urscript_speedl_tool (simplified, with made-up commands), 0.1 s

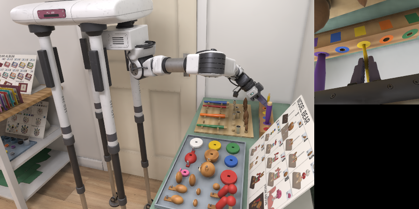R 513 524 1094, 67 71 -23, 33 -2 94, 10. Base. Camera 615, -3 41 91, 100 6 0

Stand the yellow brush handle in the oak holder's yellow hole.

speedl(in_tool([0.000, 0.000, 0.000, 0.00, 0.00, 0.00]), a=5)
rq_move(201)
set_base([0.000, 0.000, 0.00])
